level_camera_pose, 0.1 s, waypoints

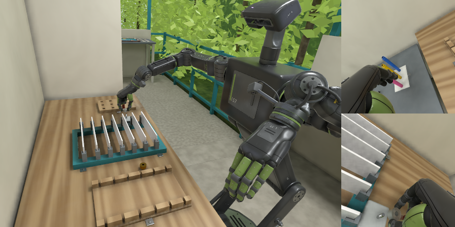R -216 510 1087, 1 100 -1, -98 0 -21, 8, tips 14 31 125, 15 65 126, 7 44 66, -10 41 59, -21 41 53. L 192 327 376, 0 100 0, 81 0 59, 96, tips 15 12 123, 21 -106 124, 4 -106 125, -13 -107 122, -28 -104 102. Base. Camera 1434, 3 43 90, 100 -7 0
R446628522501600499402500479008t500500500i500500500m500500500r500500500l500500500 L548582344500600500581500559096t500500500i500500500m500500500r500500500l500500500 B500500500

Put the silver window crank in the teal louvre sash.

R447628521499600502404499473000t501509498i501492498m500500501 L548582344500600500581499559096
